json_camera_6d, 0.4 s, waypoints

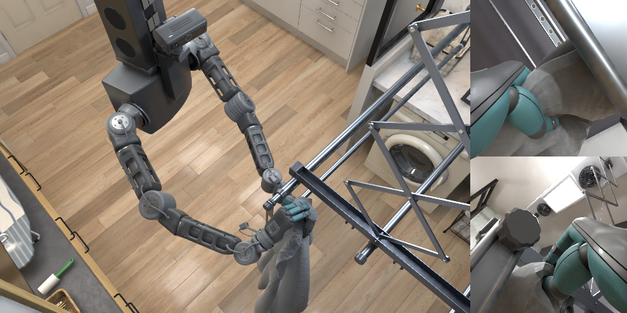R 208 151 1203, 85 -36 38, 11 -59 -80, 6, tips 14 25 124, 21 46 124, 4 47 125, -11 42 119. L 219 250 1312, -8 85 -53, -100 -5 7, 12, tips 15 -33 123, 20 -64 123, 3 -56 128, -13 -60 120. Base. Camera 2785, -4 -52 -85
{"right": {"position": [0.208, 0.151, 1.203], "rotation": [-0.511, -0.726, 0.459, 0.112, -0.586, -0.802], "gripper": 0.006, "thumb": [0.014, 0.025, 0.124], "index": [0.021, 0.046, 0.124], "middle": [0.004, 0.047, 0.125], "ring": [-0.011, 0.042, 0.119]}, "left": {"position": [0.219, 0.250, 1.312], "rotation": [-0.036, -0.531, -0.847, -0.996, -0.049, 0.073], "gripper": 0.012, "thumb": [0.015, -0.033, 0.123], "index": [0.020, -0.064, 0.123], "middle": [0.003, -0.056, 0.128], "ring": [-0.013, -0.060, 0.120]}, "base": [0.000, 0.000, 0.000]}

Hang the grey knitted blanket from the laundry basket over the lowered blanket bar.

{"right": {"position": [0.208, 0.150, 1.199], "rotation": [-0.511, -0.725, 0.461, 0.104, -0.585, -0.805], "gripper": 0.000, "thumb": [0.020, 0.071, 0.102], "index": [0.017, 0.022, 0.109], "middle": [0.006, 0.033, 0.116], "ring": [-0.011, 0.041, 0.118]}, "left": {"position": [0.220, 0.251, 1.309], "rotation": [-0.034, -0.526, -0.850, -0.996, -0.051, 0.072], "gripper": 0.000, "thumb": [0.020, -0.073, 0.101], "index": [0.020, -0.056, 0.121], "middle": [0.005, -0.033, 0.117], "ring": [-0.012, -0.058, 0.119]}, "base": [0.000, 0.000, 0.000]}
